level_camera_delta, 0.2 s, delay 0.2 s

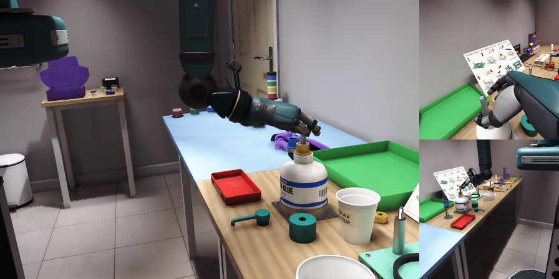R 176 223 799, 59 57 57, 70 0 -71, 34, tips 15 13 124, 15 81 125, 6 44 74. Base. Camera 414, -2 28 96, 100 7 0

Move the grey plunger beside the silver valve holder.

R503505503500500500478t500514500i500481500m500500500 B500500500
